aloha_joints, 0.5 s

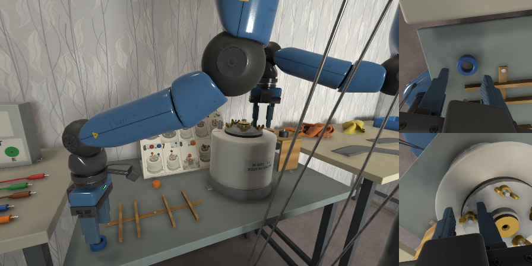R joints -36 -6 114 0 -108 -113, 333 -36 256, 0 0 -100, 53 85 -1, 34. L joints 57 -1 71 0 -70 16, 253 484 55, 0 0 -100, 96 -29 0, 50. Torso joints 840. Base. Camera -168 406 394, 89 -37 -27, -38 -93 2
[1.000, -0.015, 1.242, 0.004, -1.224, 0.274, 0.53, -0.620, -0.110, 1.987, -0.003, -1.882, -1.968, 0.37, 0.840, 0.000, 0.000, 0.000]

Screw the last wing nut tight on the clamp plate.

[1.000, -0.016, 1.243, 0.004, -1.224, 0.274, 0.53, -0.574, -0.085, 1.963, 0.002, -1.878, -2.028, 0.14, 0.840, 0.000, 0.000, 0.000]
